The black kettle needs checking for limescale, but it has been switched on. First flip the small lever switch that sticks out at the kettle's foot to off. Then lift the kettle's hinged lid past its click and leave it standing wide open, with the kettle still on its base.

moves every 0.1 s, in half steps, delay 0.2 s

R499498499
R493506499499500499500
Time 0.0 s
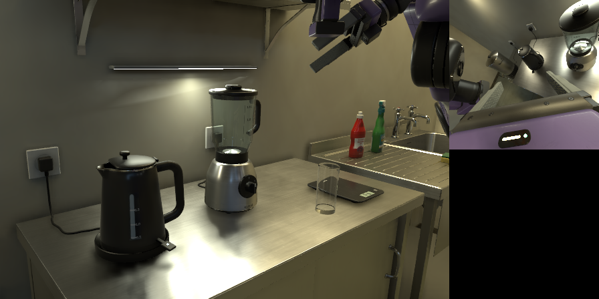C513 R554499466421560489519541589110e652530480

R483518501496500499495
R466540504491500495500
R445562507487500493495
R432574506486500492500
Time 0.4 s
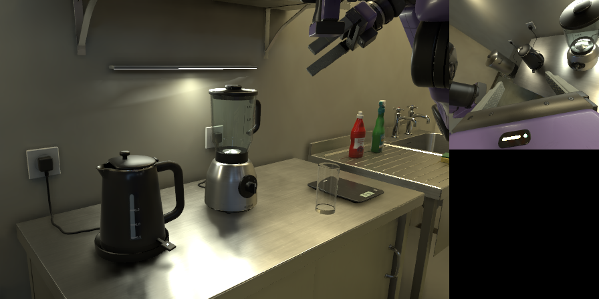C513 R552502466421561488519543588105e650532481

R429578503486500492495
R429580500486502492500
R428582499488502492495
R428582496495504487500e441538500
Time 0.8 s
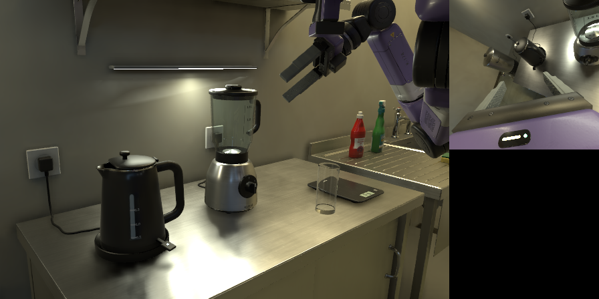C513 R535521468426564479522553582095e637545481

R429584494503506479494e438512517
R432584491512508473500e435492530
R432584489516510471494
R431582486519508474500
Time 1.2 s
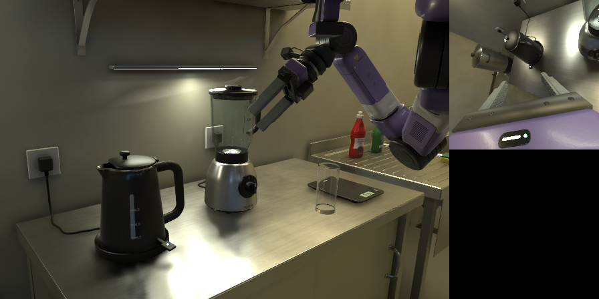C513 R520540467435574482532548581084e624549483

R433580482520508475493
R434578477525508476500
R432576473527508479491
R434576469526508483500e398480510
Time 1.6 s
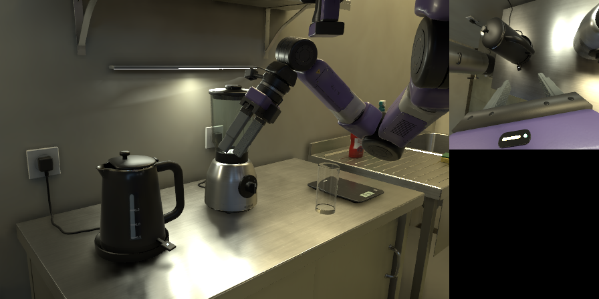C513 R505558463450587497544529585071e606546489

R435574462524508489490
R436570457521504498500
R437568453519502503500
R440570450517502508500
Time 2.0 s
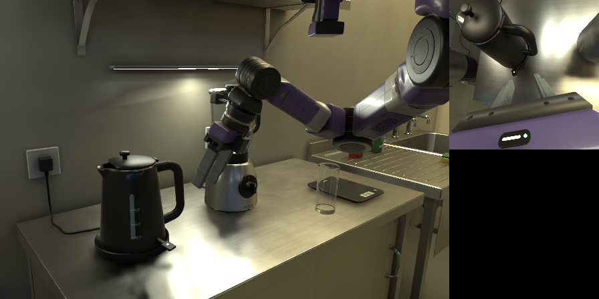C513 R490575455458590514550510586052e585545489

R447574448517500511500e447514475
R466568466516500509500e467498491
R493554496512500508497e501502499
R505532510507500507497
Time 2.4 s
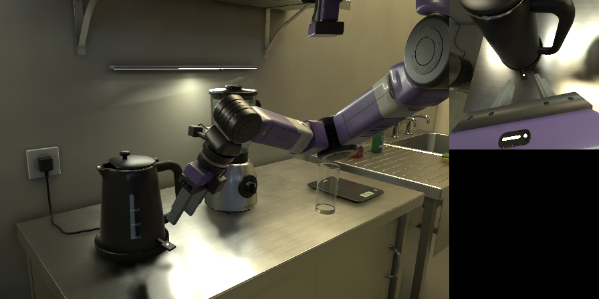C513 R479591446454585525550502586052e574548484

R506512505503500503497
hold
hold
hold
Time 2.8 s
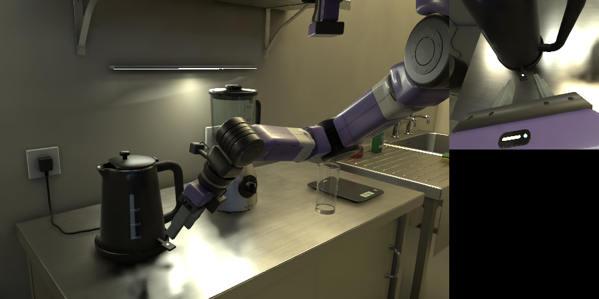C513 R480596447452583528550500587049e576549484

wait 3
R503496500
R503494500
hold
hold
R501500499
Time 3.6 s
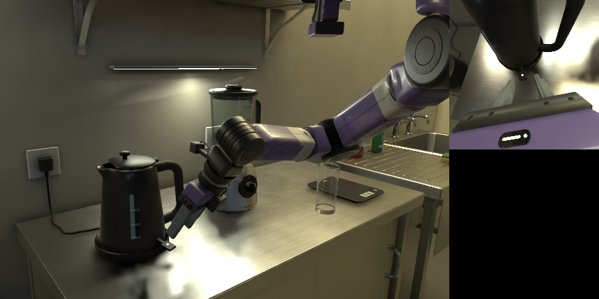C513 R480595447452583528550500586049e576549484

R497508500
R490518502
R482534505
R475546507501502501500
R476542508
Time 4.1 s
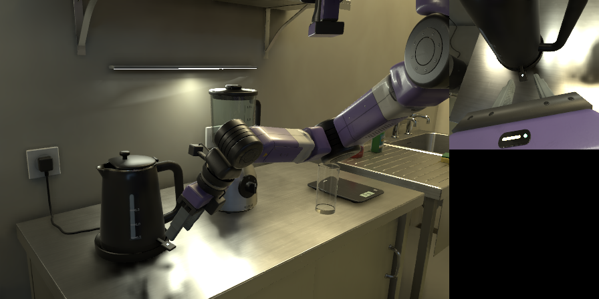C513 R478598448452583528550500586049e576550483

R483532506
R489520506
R492512503
R496504502
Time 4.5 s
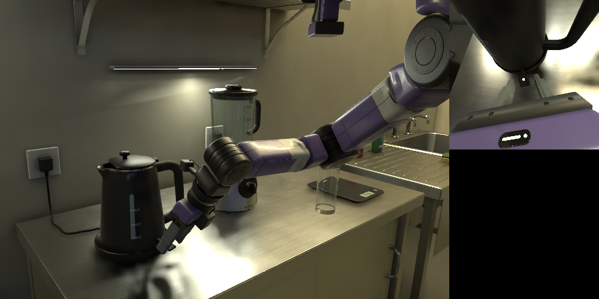C513 R473607450452583529551500586049e575552481

R500500500
hold
R503498497500500500469
hold
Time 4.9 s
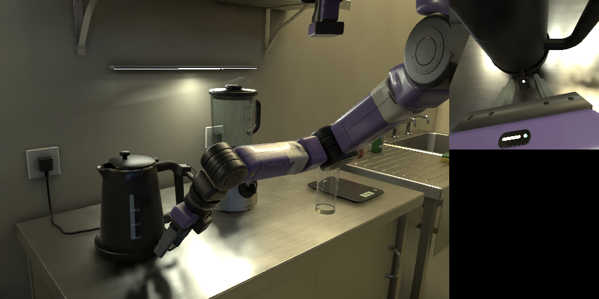C513 R472609450452583529551500586049e574553480

R501496499
hold
hold
hold
R501496499500500500492
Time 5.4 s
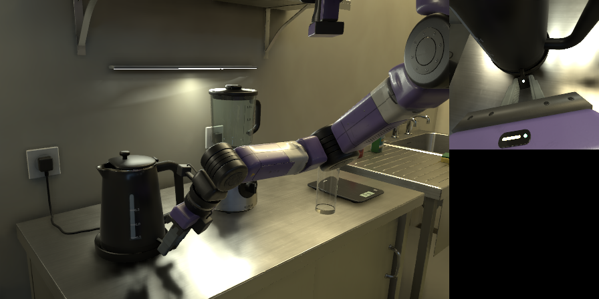C513 R473609450452583529551500586025e574553480

R501494499496500496500
R501492499491500489500
R503490497488500484500
R503490497488500481500
R501490499489500485500
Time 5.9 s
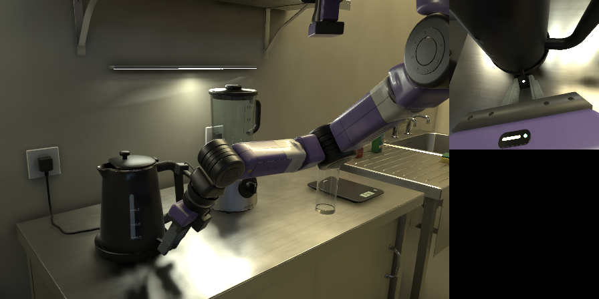C513 R473608450458587525551500586025e571550481

R501492499491500489500
R501494499495500493500
hold
hold
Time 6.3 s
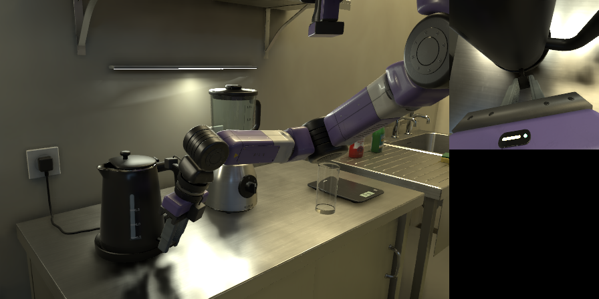C513 R473607450468593519551500586025e568548481

R500498500500500503517
hold
hold
hold
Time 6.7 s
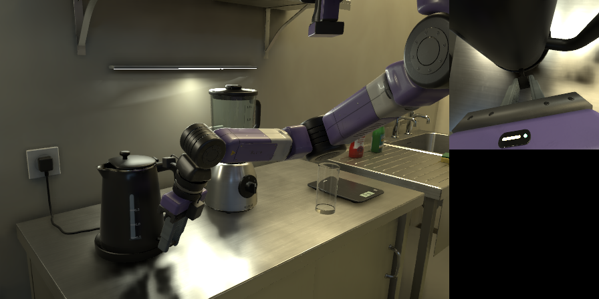C513 R473607450469593518551500586029e567548481

R503494500
R504482498
R506466497500498500500
R507446495500488503500
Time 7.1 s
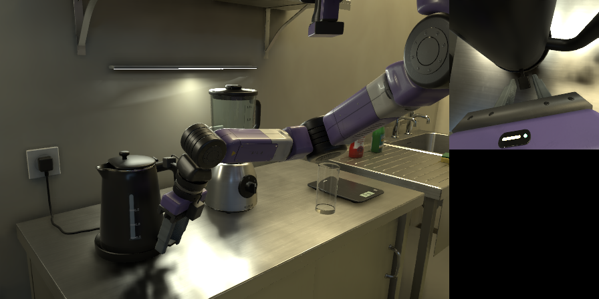C513 R473607450468593518551500586042e567548481

R507428495500476506500
R507418498500468506500
R506416500500466506500
R504416501499466507500
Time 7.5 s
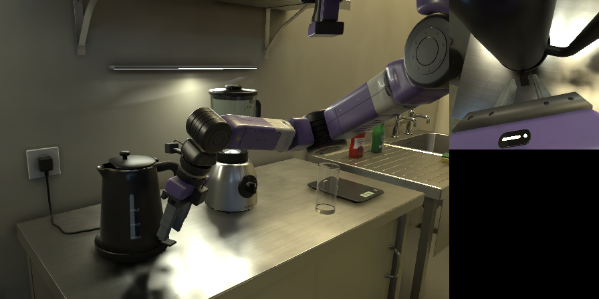C513 R474594449464592514540501592042e570540487

R504414504500466508500
R500414506500466508500
R498416509500466506500
R495416512500466506500
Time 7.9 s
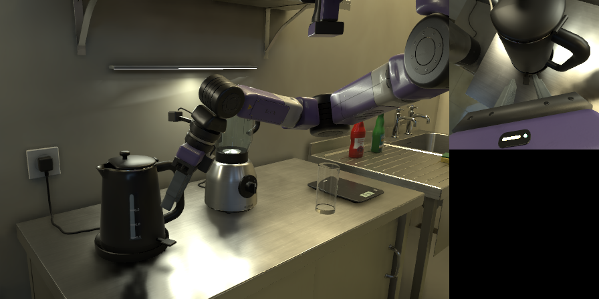C513 R475576450456590505515502599042e575530494

R491418516499466507500
R482420519499466507500
R474426522499466507500
R461436527499466507500
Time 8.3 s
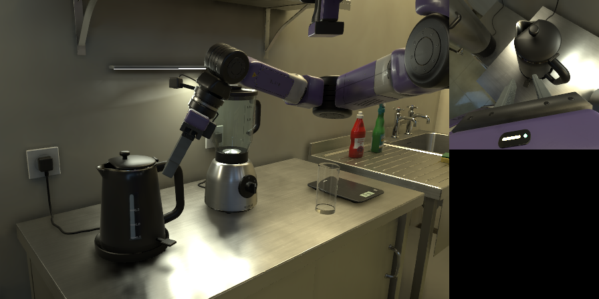C513 R473558453453588493489502599042e577520498

R449450532500466508500
R439470531500466508500
R433488528500468508500
R441504522500478506500
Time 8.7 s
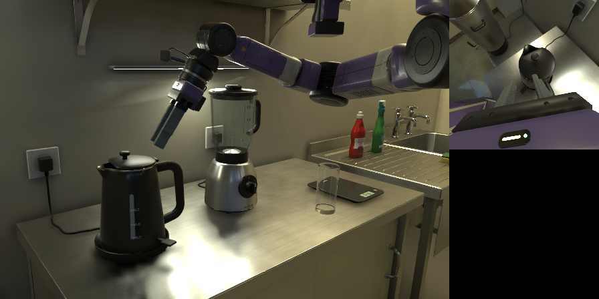C513 R463546459451585480464501593042e572513498

R455508516500490503500
R478506509501496501500
R494500503
hold
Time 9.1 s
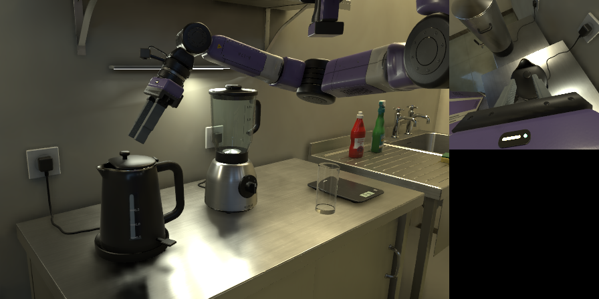C513 R452547464453584473451501587042e565513496

hold
hold
hold
hold
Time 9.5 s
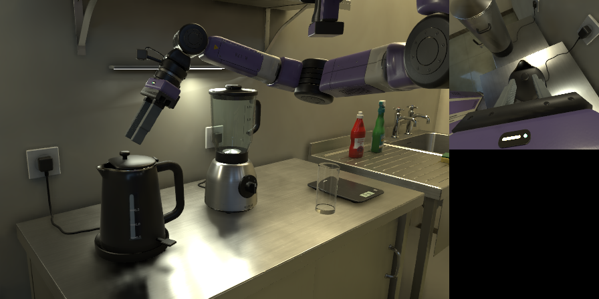C513 R451547464452584473451500587042e565513496

R503496497
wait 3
R497508494
R490520493
R484528491500502500500
R484530491
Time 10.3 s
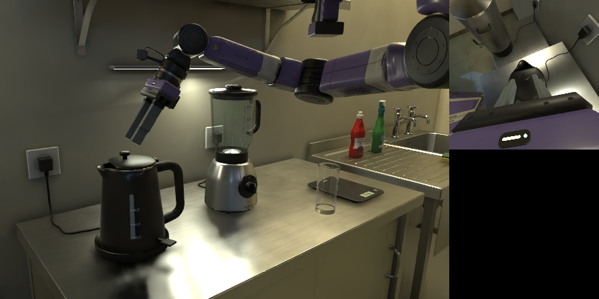C513 R451549464452584473451500587042e564514495

R487524491
R493516493500500500500
R497506494
hold
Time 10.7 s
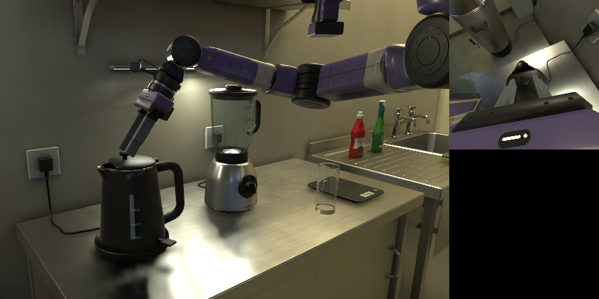C513 R447555462452584473451500587042e562517493

hold
R503496500500500500477
hold
hold
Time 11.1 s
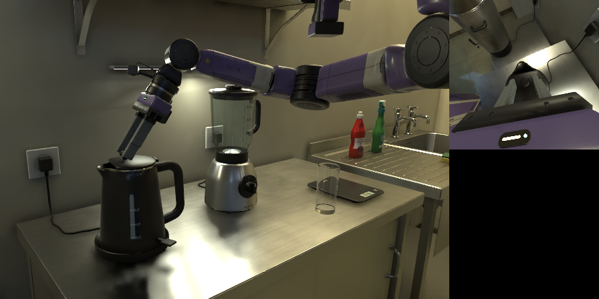C513 R447556462453584473451500587042e561517493

hold
hold
R506488497500500500495
R508478500
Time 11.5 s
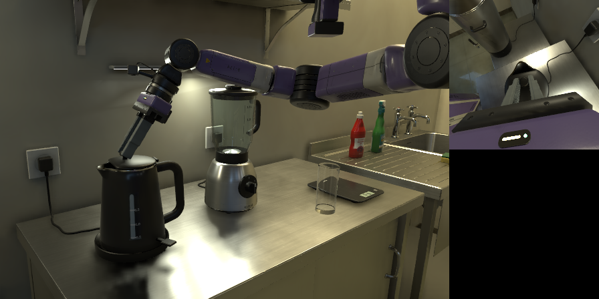C513 R446556462453584473452500588023e561517493

R517464505
R526456510
R535452516
R543456521
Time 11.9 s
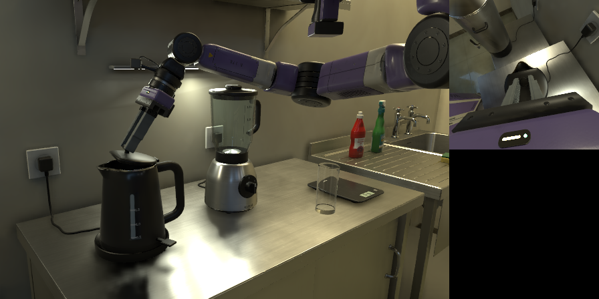C513 R449551463452584473452500588023e563515494

R549466523e540496515
R551476525e537502513
R545486519
R536492517
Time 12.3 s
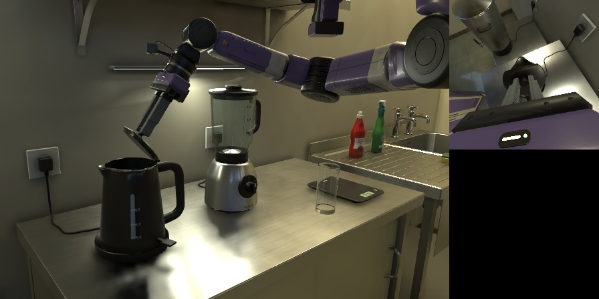C513 R458543468452584473452500588023e570512498

R526496510
R519498506
hold
R506498497
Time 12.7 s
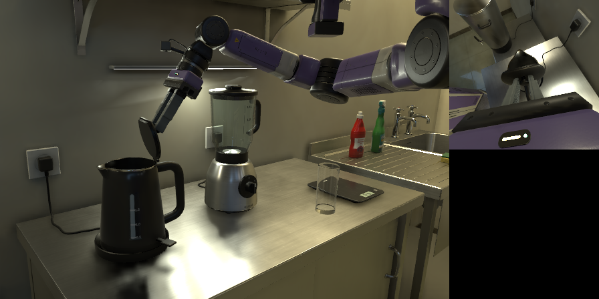C513 R464542472452584474452500588023e577513500

hold
hold
R503498494500498500519
hold
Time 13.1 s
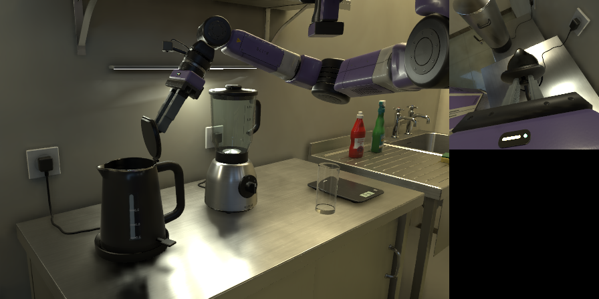C513 R465542473452584474452500588023e578513500

hold
R501498496
hold
hold
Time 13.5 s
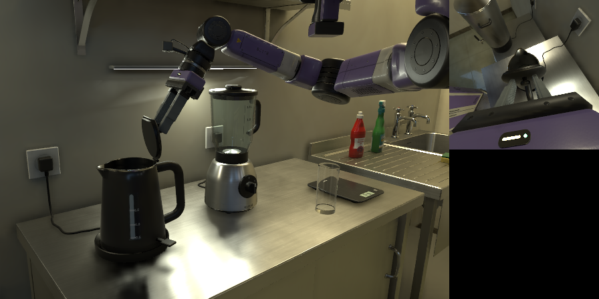C513 R465542472452584473452500587042e578513500

R503496500500500500521
R514490505
R529484510500502500522
R544480511500514500500
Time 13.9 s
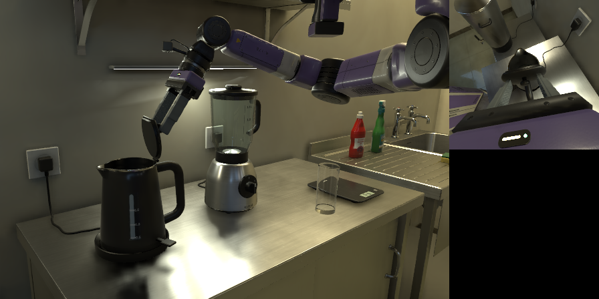C513 R466542473453584473451501587063e578513500

R554478509501528499523
R561480502501534499500
R563486493501534499504
R563492487500534497500
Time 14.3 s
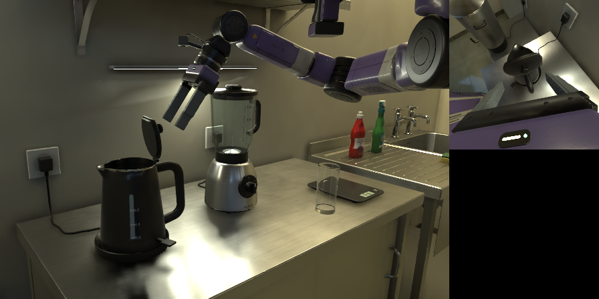C513 R477538475449584482467500595106e589511502

R557494485499532499500e543504501
R543496485500524500500
R528498488501516499500
R514500494
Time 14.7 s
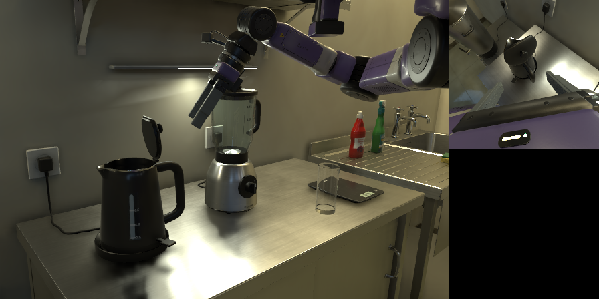C513 R488537472447584495490500599109e599511502

hold
hold
hold
hold
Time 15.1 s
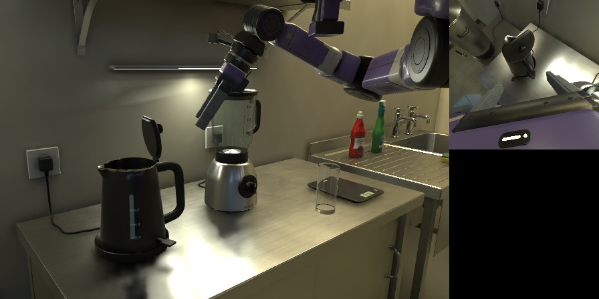C513 R490537471447585496493500600109e600511503

hold
R499496499
hold
hold
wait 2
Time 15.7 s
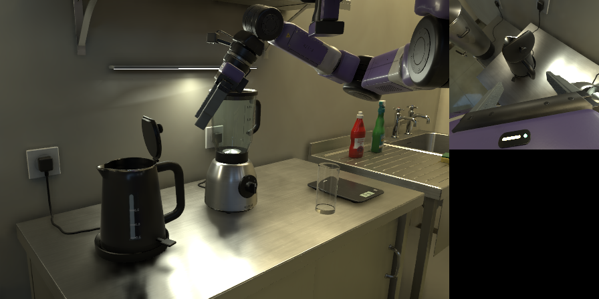C513 R490537471447585496493500600109e599511503

hold
hold
hold
hold
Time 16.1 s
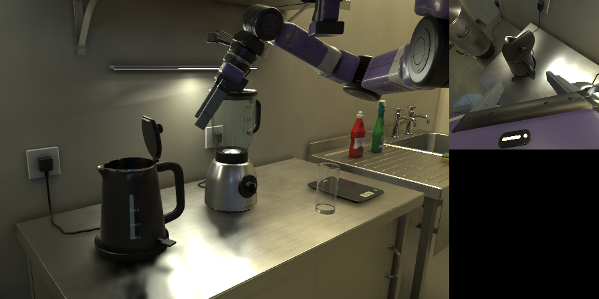C513 R490537471447585496493500600109e599511503

hold
hold
hold
hold
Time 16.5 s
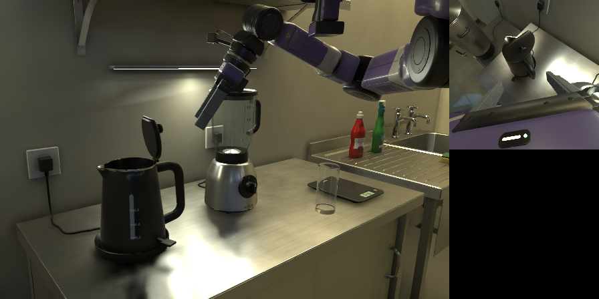C513 R490537471447585496493500600109e599511503

done
